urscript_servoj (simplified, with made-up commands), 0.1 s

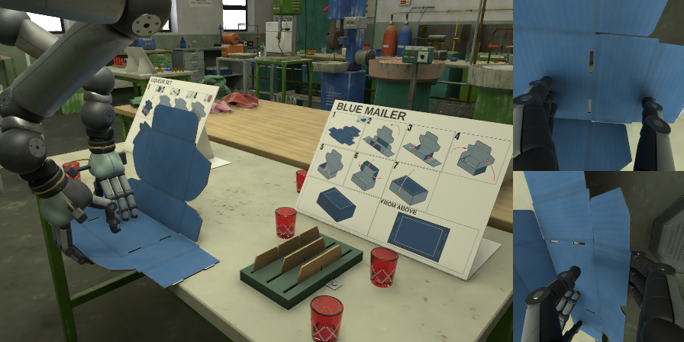R joints 85 5 -133 123 -69 -50 31, 371 -79 819, 45 0 -89, -89 -1 -45, 56, tips 0 -37 145, 23 37 147, 0 37 147, -23 37 147. L joints 78 24 -111 92 -64 -12 68, 481 108 797, 1 -1 -100, 0 100 -1, 126, tips 0 78 144, 23 -75 146, 0 -74 146, -23 -74 147. Torso joints 791. Base. Camera 99 -822 1220, 65 68 -33, 72 -69 -1
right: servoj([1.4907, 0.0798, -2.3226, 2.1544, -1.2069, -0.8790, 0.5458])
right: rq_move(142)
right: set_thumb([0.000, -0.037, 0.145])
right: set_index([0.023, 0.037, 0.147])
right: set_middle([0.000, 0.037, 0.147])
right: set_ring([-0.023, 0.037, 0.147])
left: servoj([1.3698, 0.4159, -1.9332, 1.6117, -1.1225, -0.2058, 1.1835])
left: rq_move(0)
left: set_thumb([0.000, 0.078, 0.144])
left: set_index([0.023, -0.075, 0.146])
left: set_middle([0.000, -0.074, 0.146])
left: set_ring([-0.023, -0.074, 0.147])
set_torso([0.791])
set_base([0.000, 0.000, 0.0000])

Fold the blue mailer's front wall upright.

right: servoj([1.5791, 0.1662, -2.2536, 2.1719, -1.1478, -0.7414, 0.4068])
right: rq_move(145)
right: set_index([0.023, 0.035, 0.147])
right: set_middle([0.000, 0.035, 0.147])
right: set_ring([-0.023, 0.035, 0.147])
left: servoj([1.3572, 0.4021, -1.9434, 1.5822, -1.1137, -0.2012, 1.1607])
left: rq_move(13)
left: set_thumb([0.000, 0.070, 0.147])
left: set_index([0.023, -0.072, 0.148])
left: set_middle([0.000, -0.072, 0.147])
set_base([0.000, 0.000, 0.0001])
